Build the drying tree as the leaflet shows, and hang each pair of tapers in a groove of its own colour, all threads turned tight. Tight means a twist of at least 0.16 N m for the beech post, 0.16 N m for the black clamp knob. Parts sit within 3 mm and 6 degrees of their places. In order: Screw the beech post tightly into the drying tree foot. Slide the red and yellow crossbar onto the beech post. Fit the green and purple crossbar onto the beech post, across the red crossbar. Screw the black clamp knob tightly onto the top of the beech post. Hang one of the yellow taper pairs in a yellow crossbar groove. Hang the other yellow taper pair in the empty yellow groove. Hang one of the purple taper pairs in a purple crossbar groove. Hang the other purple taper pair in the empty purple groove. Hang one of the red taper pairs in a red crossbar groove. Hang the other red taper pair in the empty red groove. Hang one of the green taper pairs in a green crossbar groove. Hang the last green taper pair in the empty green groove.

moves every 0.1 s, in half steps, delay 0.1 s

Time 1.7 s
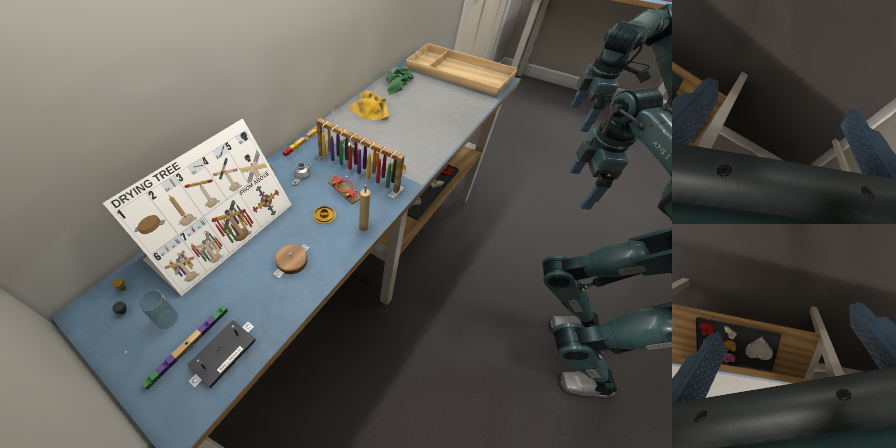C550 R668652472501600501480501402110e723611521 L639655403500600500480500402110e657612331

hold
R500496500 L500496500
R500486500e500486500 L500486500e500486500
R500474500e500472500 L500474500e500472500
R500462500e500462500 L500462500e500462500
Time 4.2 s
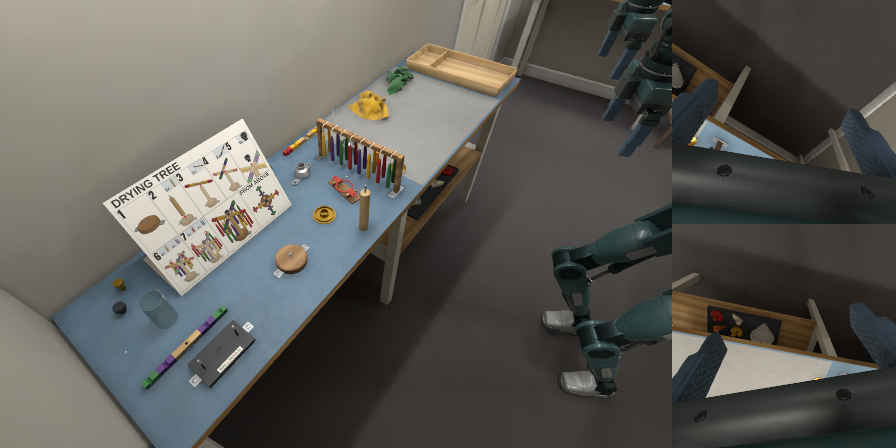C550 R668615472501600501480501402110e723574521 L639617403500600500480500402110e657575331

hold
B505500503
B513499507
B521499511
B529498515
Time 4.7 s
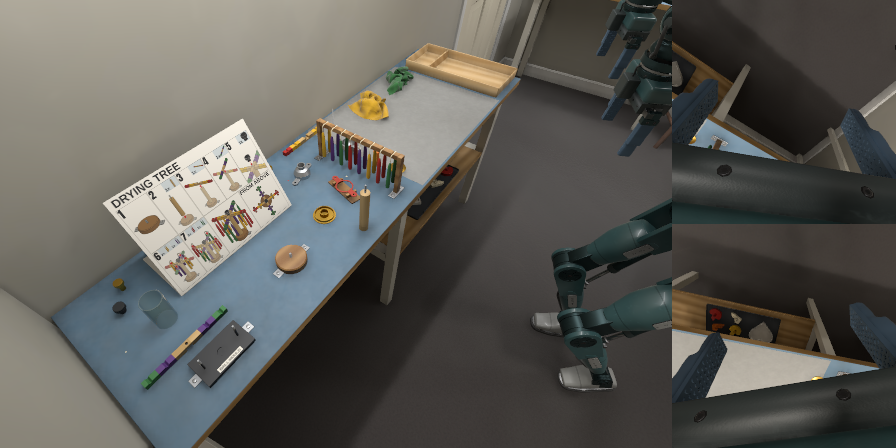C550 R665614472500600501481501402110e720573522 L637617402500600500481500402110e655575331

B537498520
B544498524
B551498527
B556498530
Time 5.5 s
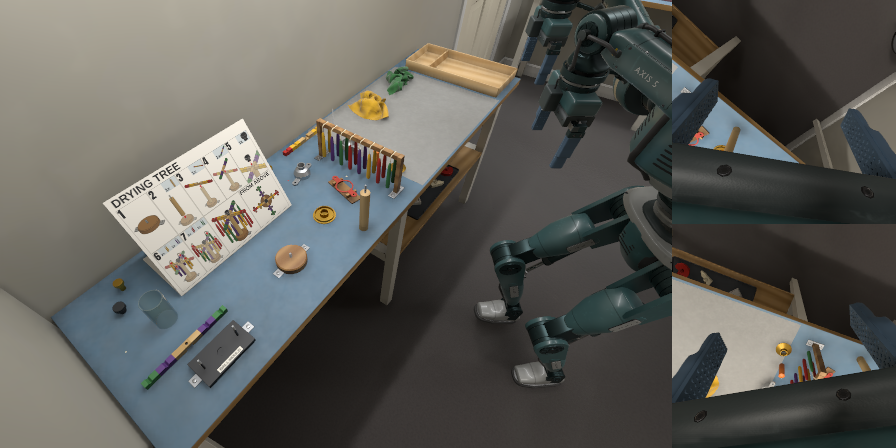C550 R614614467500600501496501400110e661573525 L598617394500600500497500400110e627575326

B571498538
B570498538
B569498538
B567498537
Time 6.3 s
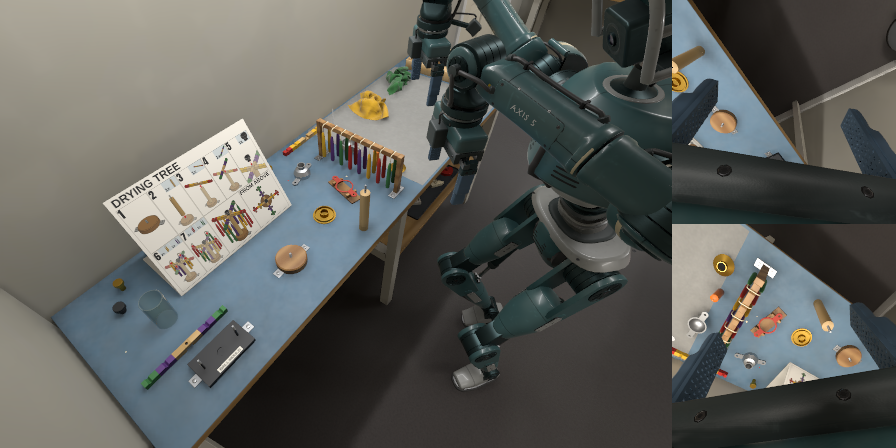C550 R545615446501600501518501402110e578573512 L544617371500600500519500402110e588575311

B544499524
B536499520
B529499516
B520498511
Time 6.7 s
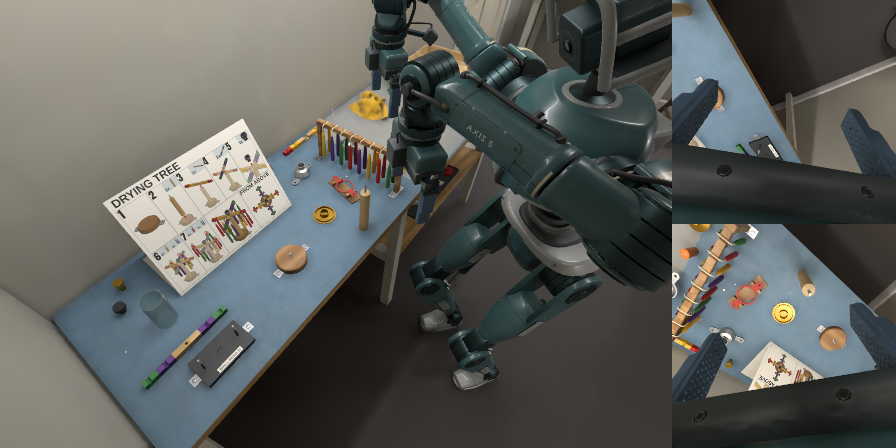C550 R523615435501600501525501403110e551573504 L528617360500600500526500403110e576575304

B512499506
hold
hold
hold
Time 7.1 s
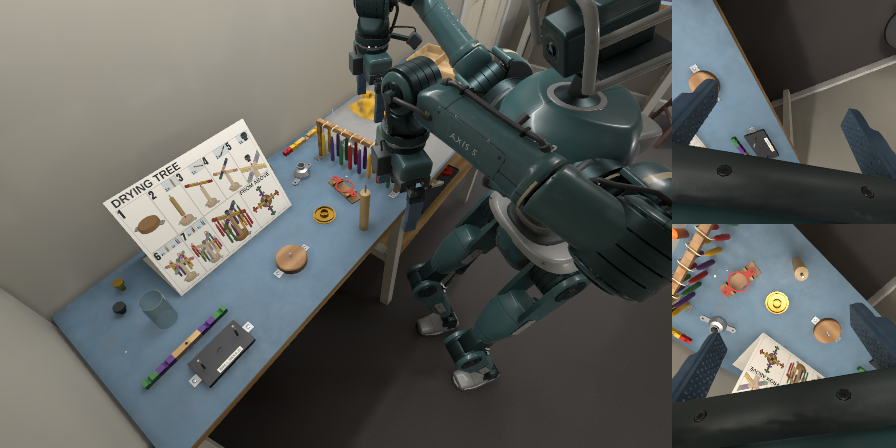C550 R516615432500600501528501404110e543573501 L523617357500600500528500404110e573575302

hold
hold
hold
hold
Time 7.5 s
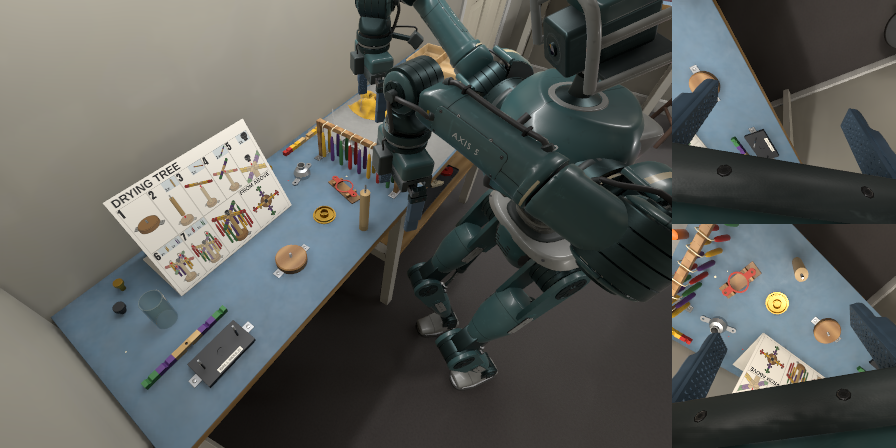C550 R517615432500600501528501404110e543573501 L523617357500600500528500404110e573575302

R499524496500492500460
R498550489500482500460
R497576485500474500460
R496594481500468500460e474526496
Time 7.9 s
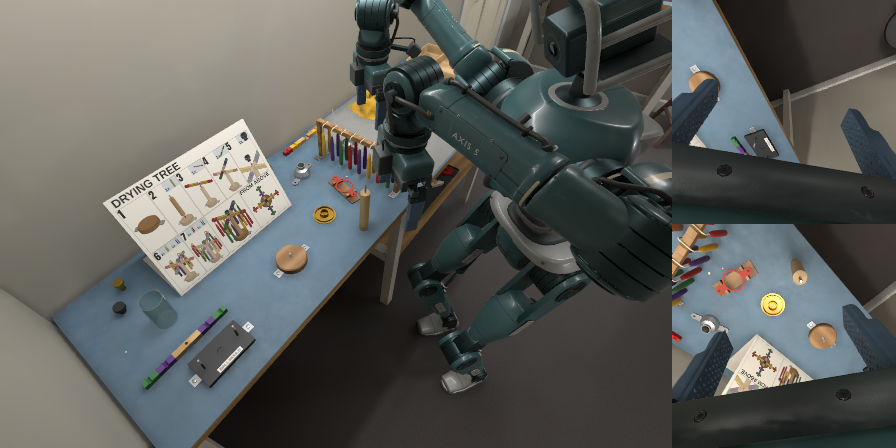C550 R516622431500600501536501407094e541575501 L523617357500600500528500404110e573575302

R497604479500466500462e471526491
R497606479498464502500e468530487
R497606479498464502500e467532484
R498600481500466500500e467532482
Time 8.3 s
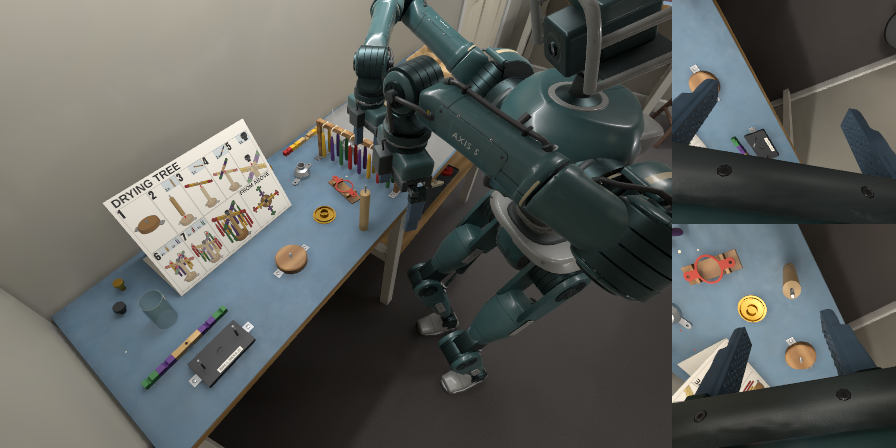C550 R515645426500600500559500419058e535581500 L523617357500600500528500404110e573574302

R498582483500472500500e471528481
R499560487500478500500e479520485
R499530494
R500510498
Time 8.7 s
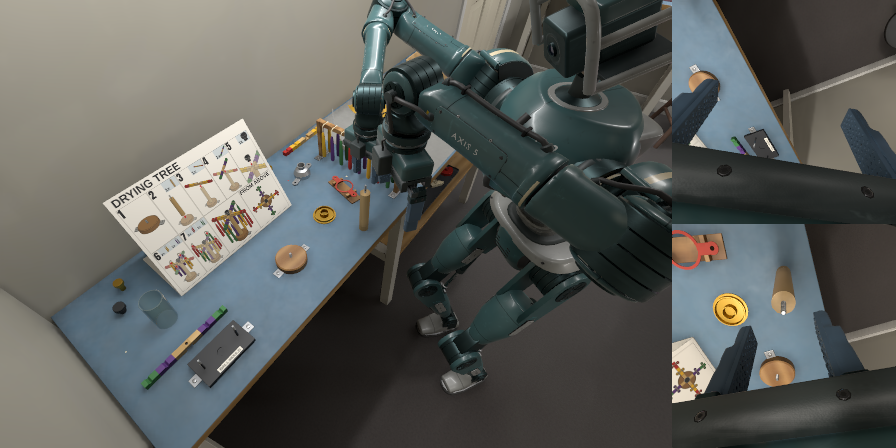C550 R515661423500600501573500432052e529587495 L523617357500600500528500404110e573575302

hold
hold
R500522502
R500544502
R502560502
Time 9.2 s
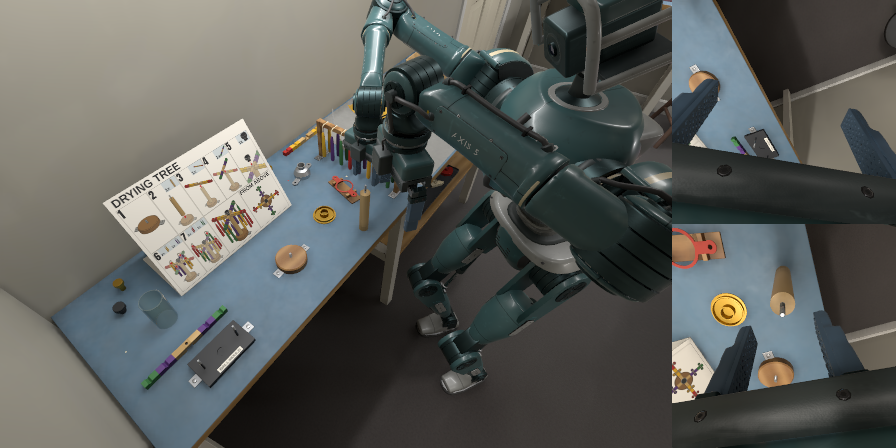C550 R515663423500600500573500432052e528588495 L524617357500600500528500404110e573575302

R500566502e484522488
R500566502500498500500e484528490
R500560500e483542494
R500554500500500500500e485542501
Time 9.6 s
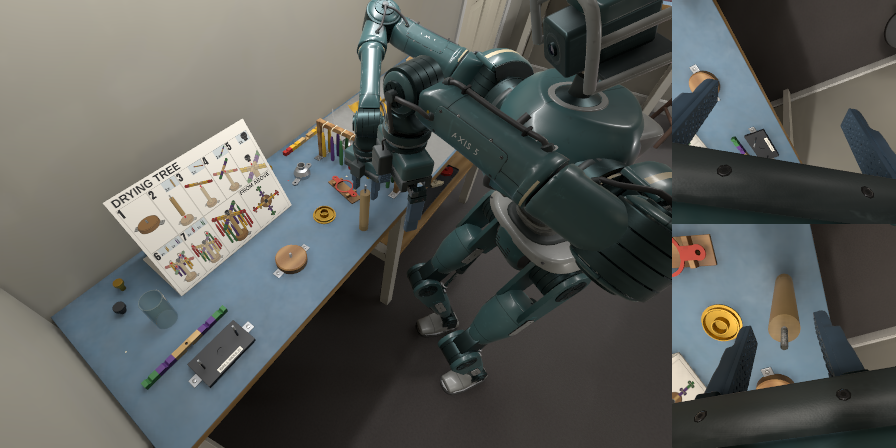C550 R515677423500600501574500432052e524594493 L523617357500600500528500404110e573575302

R500544502e490526498
R502526502
hold
R500500498
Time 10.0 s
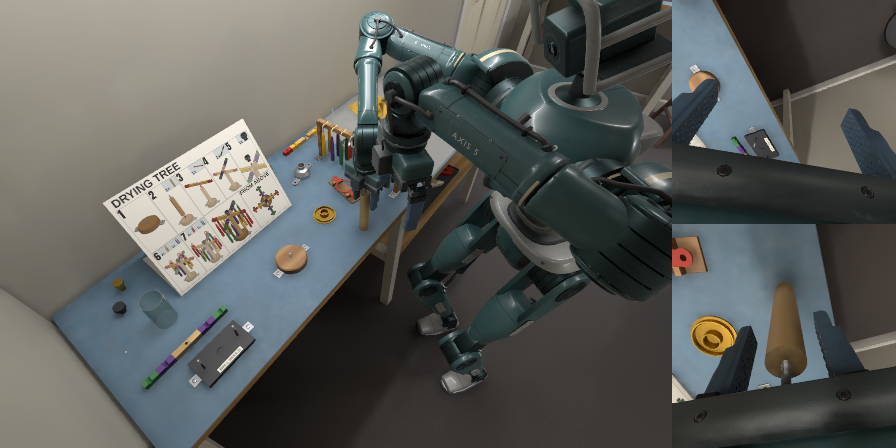C550 R515686424500600501574500432052e522600492 L523617357500600500528500404110e573575302

R500500500500500500460
R500500500500500500460
R500500500500500500460
R500500500500500500460
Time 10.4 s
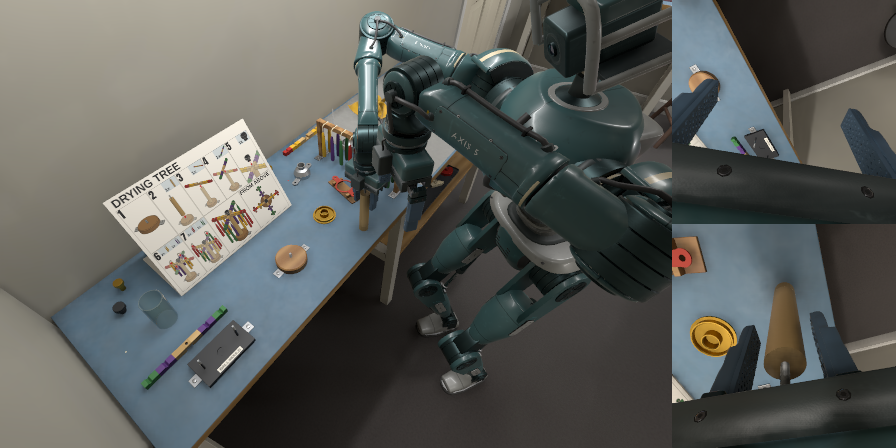C550 R515686423500600501574500432041e522600492 L523617357500600500528500404110e573575302

hold
hold
hold
hold
R493480496500502500500
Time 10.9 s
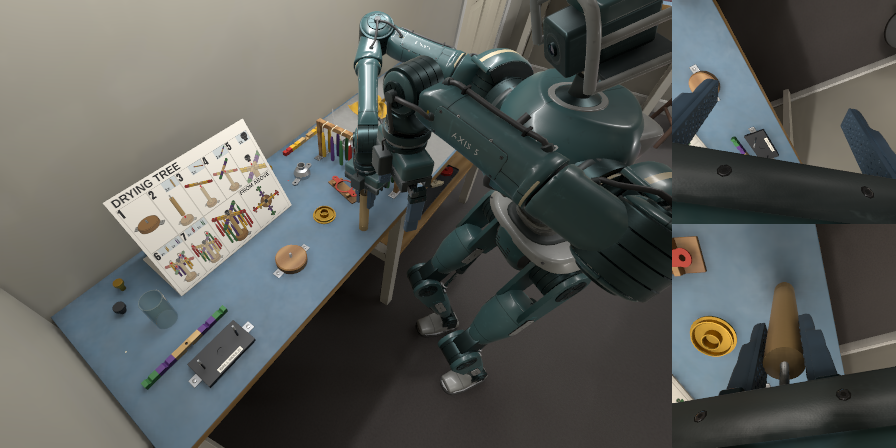C550 R515686423500600501574500432027e522600492 L523617357500600500528500404110e573575302

R484458490500504500500
R462446479500508500500
R440444466500512500500
R423454458500516500500
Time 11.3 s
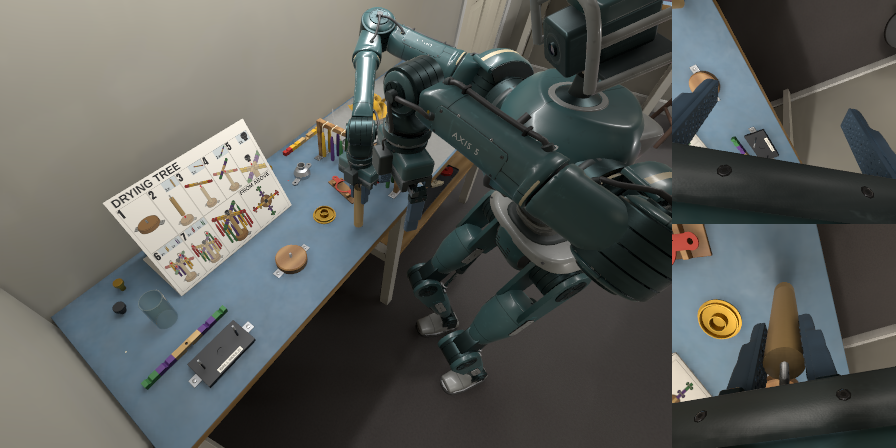C550 R509677420500600501571500429027e522598491 L524617357500600500528500404110e573575302

R416470454500518502500
R412486453500516502500e477498437
R411496451500516502500e476504427
R411500451500516502500e478514427
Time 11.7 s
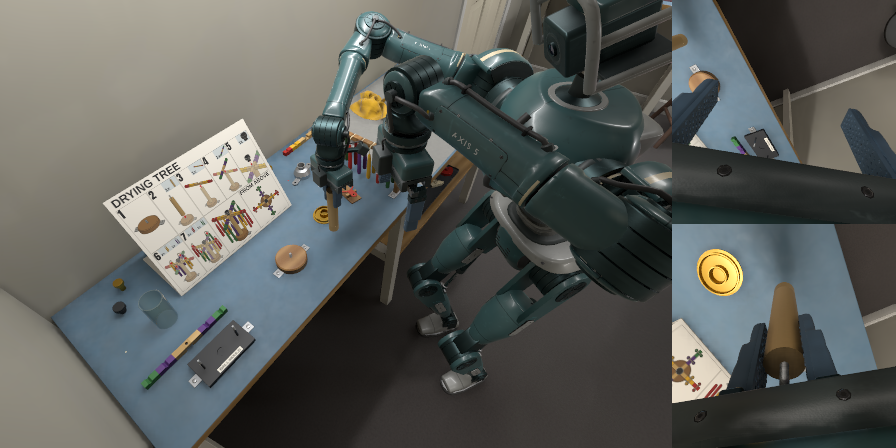C550 R491671410501600500561500421027e518596480 L523617357500600500528500404110e573575302

R411502451500516502500e480520426
R410506453500516502500e482526418
R414508454500514502500
R429508461500512502500
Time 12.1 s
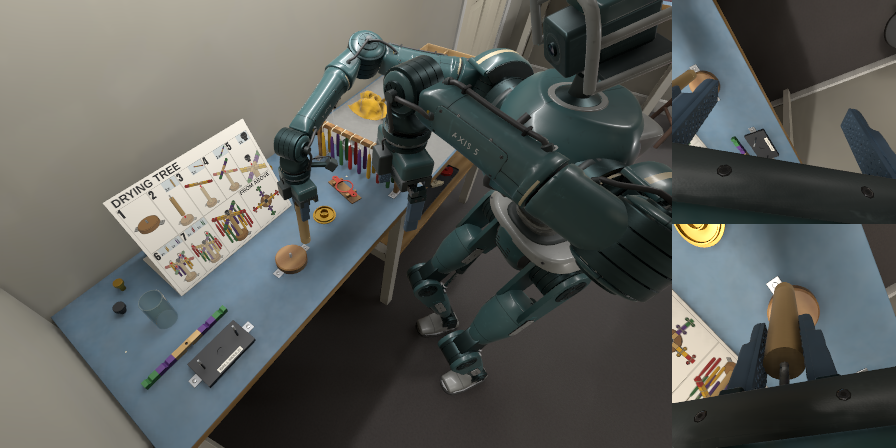C550 R472672399501600500551500414027e513600463 L523617357500600500528500404110e573575302

R449506474500508502500
R472504487502504502500
R491502496
hold
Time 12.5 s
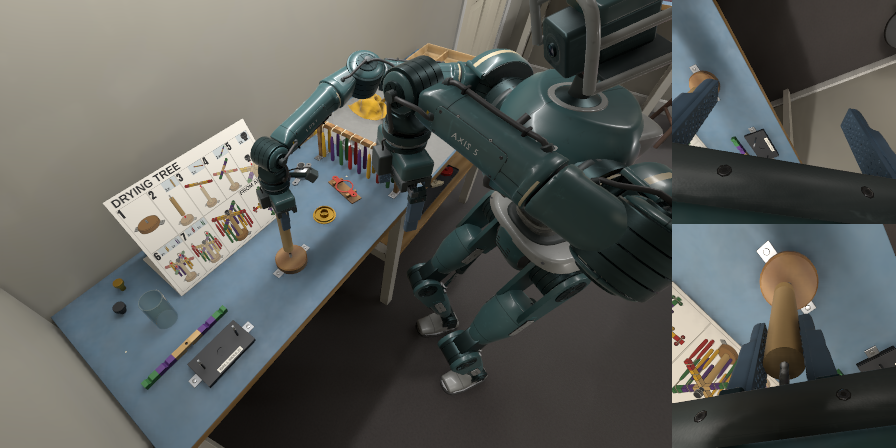C550 R463673394500600500547500412027e512606450 L523617357500600500528500404110e573575302

hold
R503510495
R507518489500500498500
R506516491
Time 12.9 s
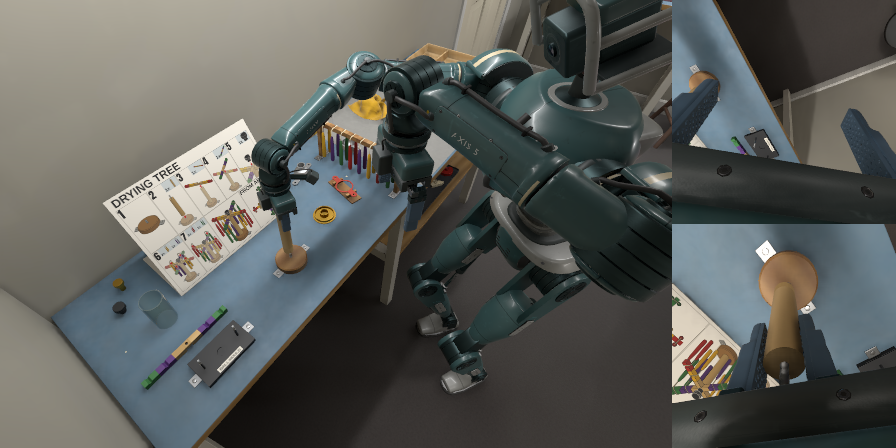C550 R463675393500600500547500412027e512606450 L523617357500600500528500404110e573575302

hold
hold
hold
hold
R500504498
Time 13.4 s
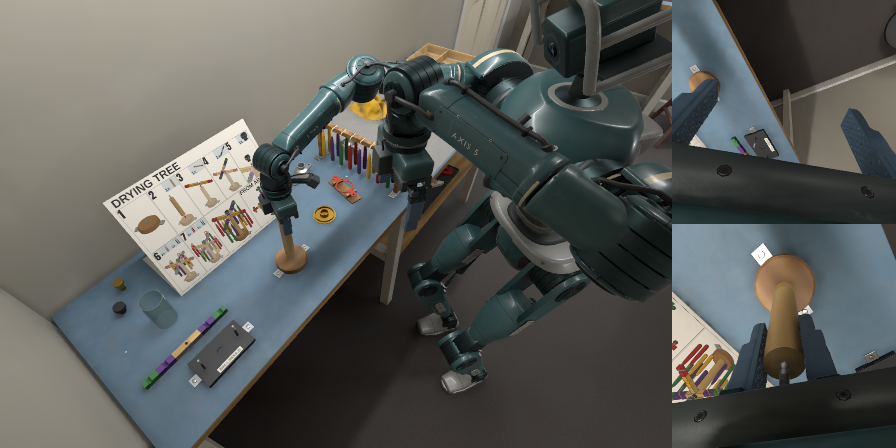C550 R464676392501600500547500412027e512607449 L523617357500600500528500404110e573575302

R500508498
R500510500
R500510500
R500512500
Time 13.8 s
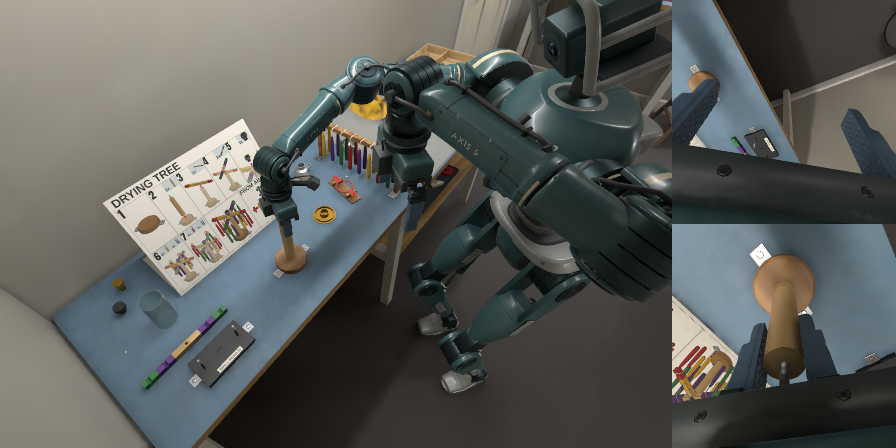C550 R464678392501600500547500412027e512608449 L523617357500600500528500404110e573575302

R500514500
hold
hold
hold
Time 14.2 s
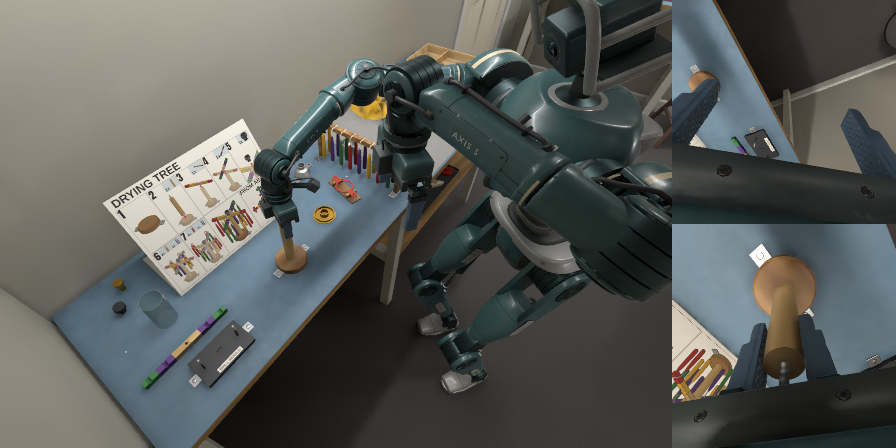C550 R464680392501600500547500412027e512609448 L523617357500600500528500404110e573575302

R500504498500544500500
R500504498500588502500
R501504496500606502500e501490494
R501504496500608502500
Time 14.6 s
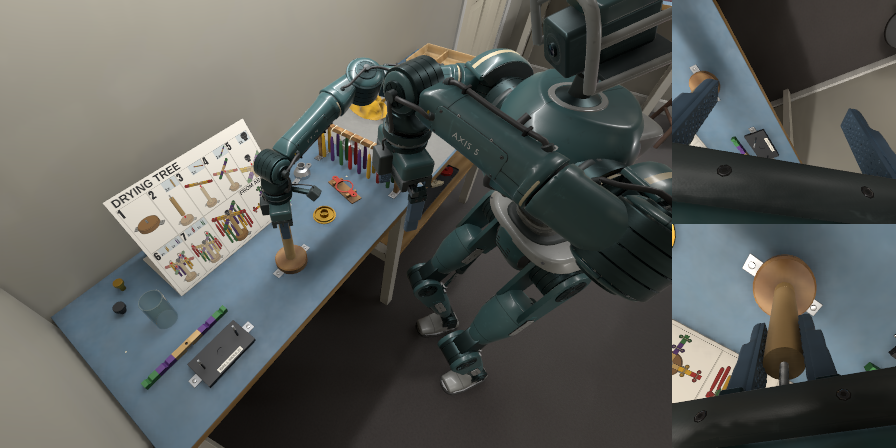C550 R464680392501600500508500400027e512609448 L524617357500600500528500404110e573575302

R501504496500608502500
R499504496500606500500
R498504498500608500500e503490488
R498504498500608502500
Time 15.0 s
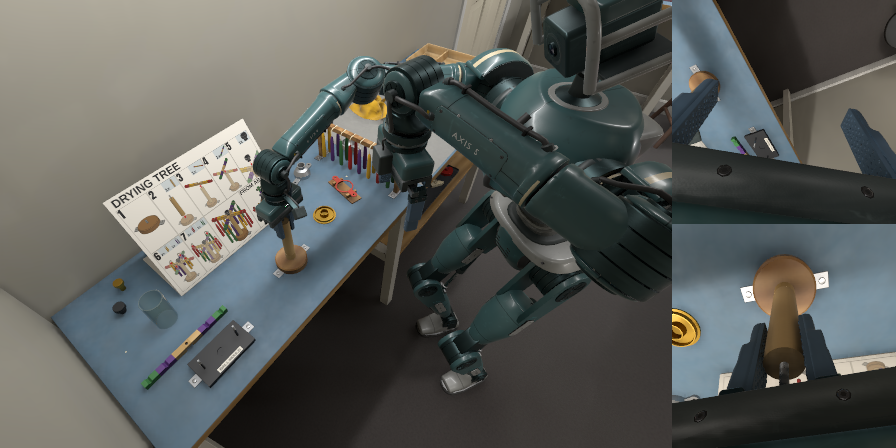C550 R464680392501600500435501424027e512607447 L524617357500600500528500404110e573575302

R498504498500608502500
R498504498500606502500
R498504498500606502500
R498504500500608502500e498502500
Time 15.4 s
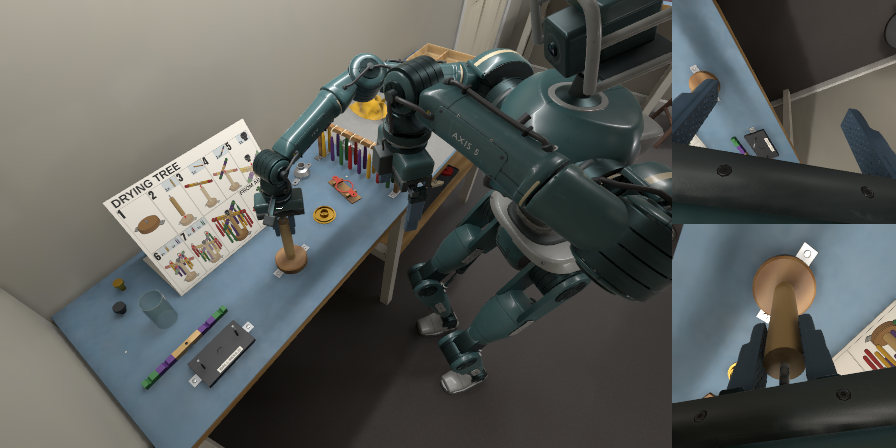C550 R464680392501600500400501494027e513605445 L524617357500600500528500404110e573575302

R498504500500606500500
R498504500500606500500
R498504500500606502500e498502500
R498504500500608500500
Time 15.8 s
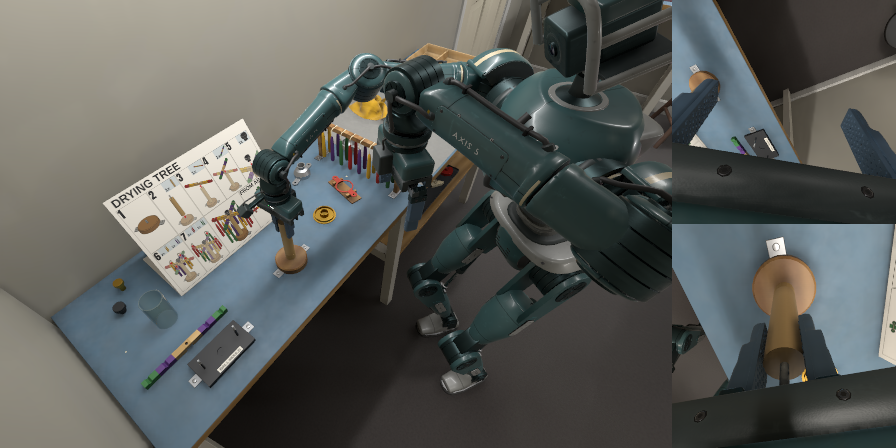C550 R463680392501600500425501566027e513605445 L524617357500600500528500404110e573575302

R498504502500608500500
R500504502500608502500e497502503
R500504502500608500500
R500504502500608500500
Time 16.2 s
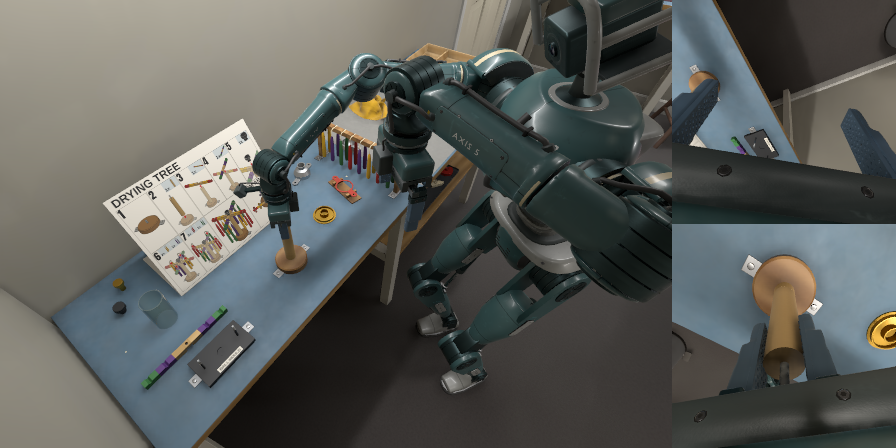C550 R463680392501600500495500600027e513605446 L524617357500600500528500404110e573575302

R500504502500606500500e499504504
R500504502500606500500
R502504502500608500500
R502504500500608500500e500500502
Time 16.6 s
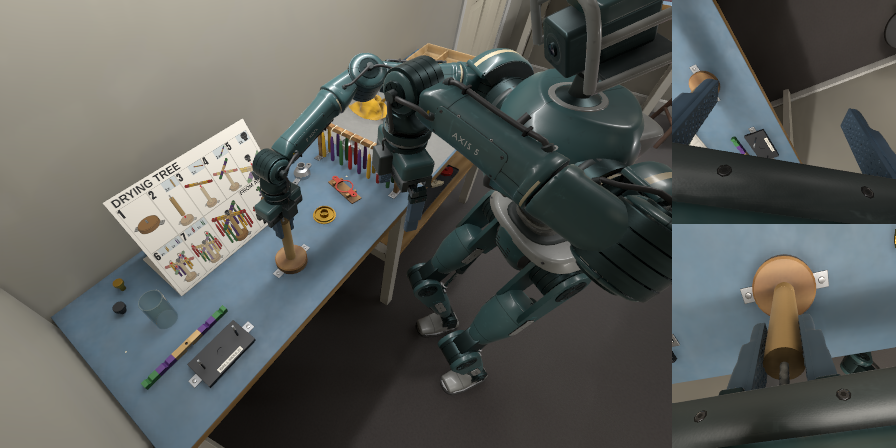C550 R463680392501600500568500574027e513605446 L524617357500600500528500404110e573575302

R502504500500606500500
R502504500500606500500
R502504500500606500500
R502504500500600500500
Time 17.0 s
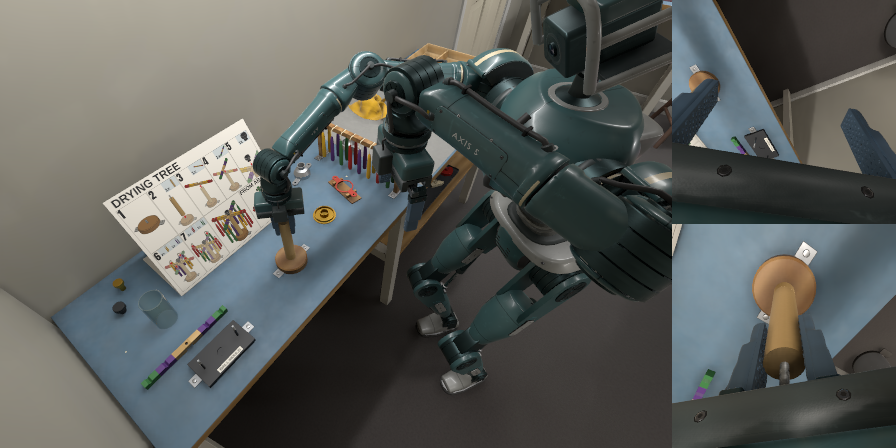C550 R463680393501600500600500504027e513604446 L524617357500600500528500404110e573575302

R502504500500564500500
hold
hold
hold
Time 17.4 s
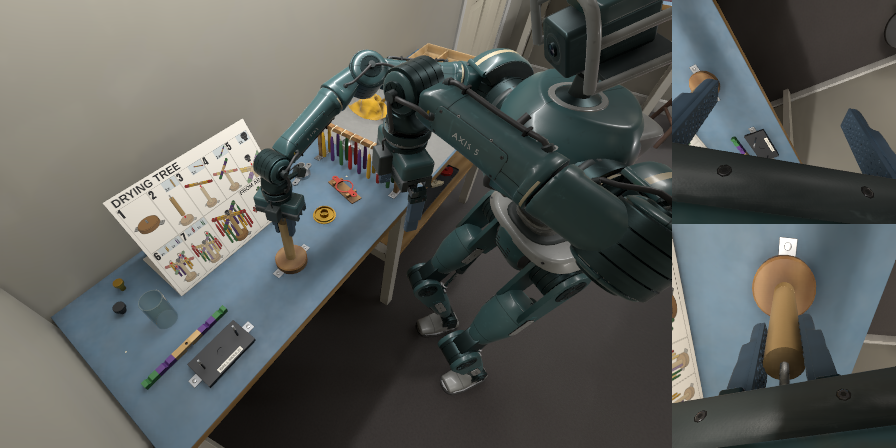C550 R464680393500600500594499466027e513603445 L523617357500600500528500404110e573575302

R502504500500500500512
hold
hold
hold
R500500500500476500500
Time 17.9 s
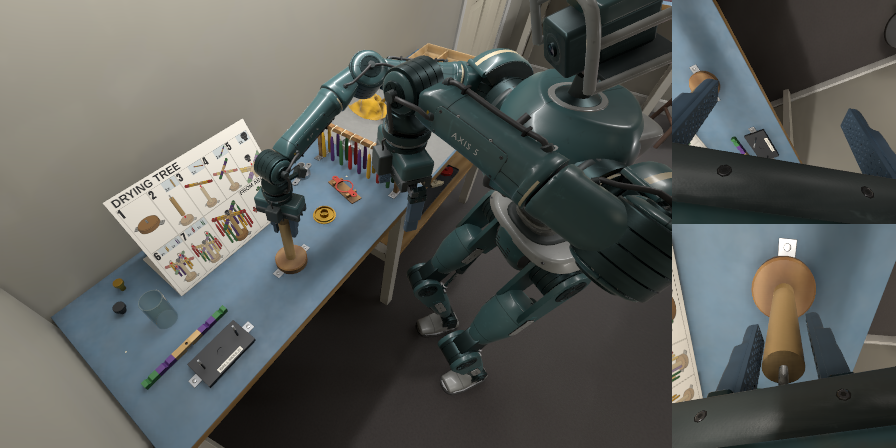C550 R464680393501600500594499466039e513603445 L523617357500600500528500404110e573575302

R500500500500434500500
R500500500500404500500
R500500498500394500500
R498500500500392500500
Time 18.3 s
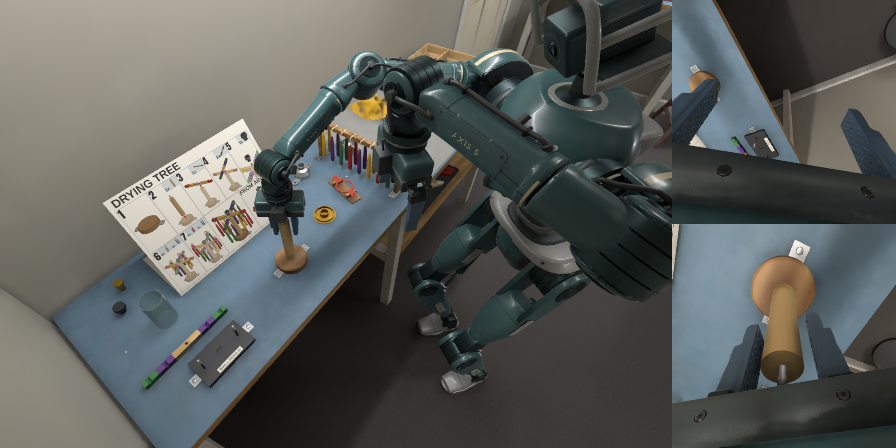C550 R464680393501600500600499507039e513604446 L523617357500600500528500404110e573575302

R498500500502394500500
R500500500500394500500
R500500500500392500500
R500500500500392500500
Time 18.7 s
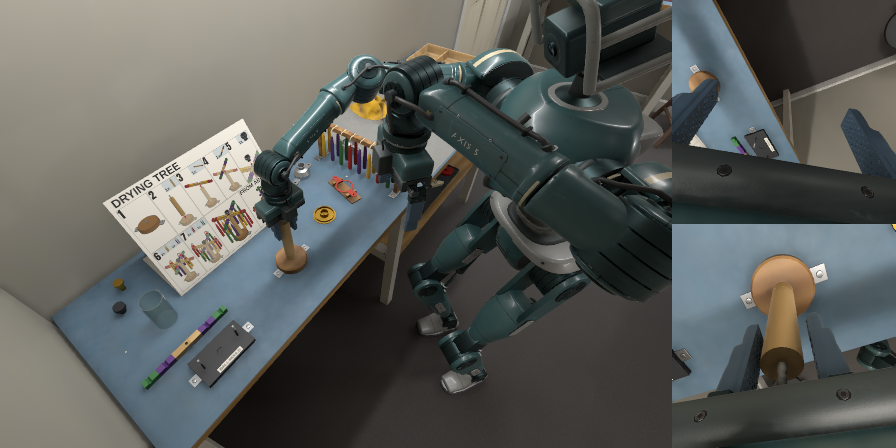C550 R464680392501600500564500577039e512607447 L523617357500600500528500404110e573575302

R500500498500394500500
R498500500500394500500
R498500500500392500500
R500500500500392500500
